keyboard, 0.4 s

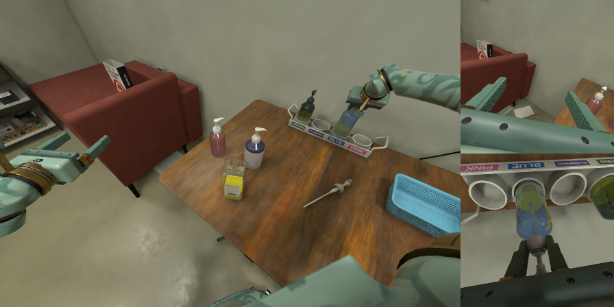R 513 384 597, 28 79 54, -89 1 45, 29. L -375 296 315, 8 14 99, 100 2 -9, 100. Base. Head -20 48. Camera 556, 0 74 67, 100 0 0

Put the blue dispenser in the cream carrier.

R> f10 x6
